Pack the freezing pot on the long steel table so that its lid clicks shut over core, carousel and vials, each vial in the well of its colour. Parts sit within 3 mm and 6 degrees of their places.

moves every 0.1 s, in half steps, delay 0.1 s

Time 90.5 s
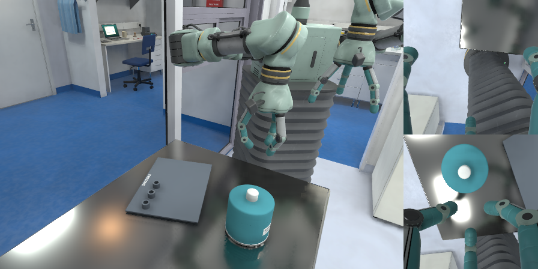C526 R540570384499600498463502593042t500471647i525514647m475514646e492525435 L596550416500600500401500488142t500582647i571459647m429459647e661502440

hold
hold
hold
hold
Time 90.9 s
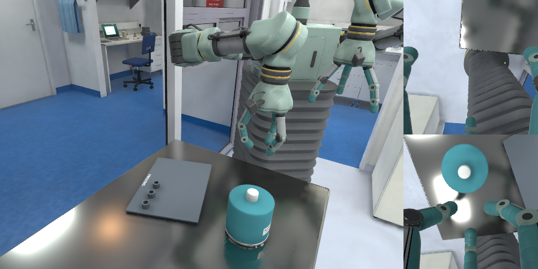C526 R540570384499600498463502593042t500471647i525514647m475514646e492525435 L596550416500600500401500488142t500582647i571459647m429459647e661502440

hold
hold
hold
hold
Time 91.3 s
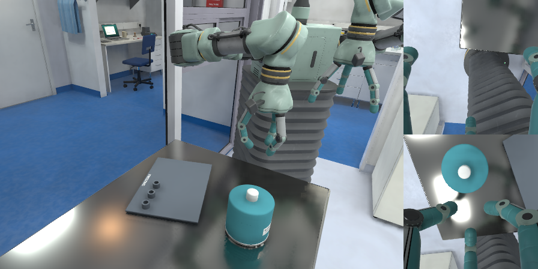C526 R540570384499600498463502593042t500471647i525514647m475514646e492525435 L596550416500600500401500488142t500582647i571459647m429459647e661502440

done
